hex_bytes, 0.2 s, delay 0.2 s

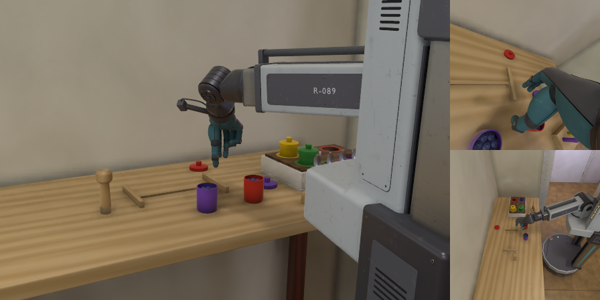R -9 352 1232, -1 100 1, 20 -1 98, 67, tips 15 7 122, 24 89 123, 6 88 123, -8 31 78, -18 32 71. Base. Camera 464, 0 26 97, 100 -2 0

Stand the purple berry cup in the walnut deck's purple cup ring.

7EB6758947FC8099A4488800800800800800800800800800800800800800800800800800800
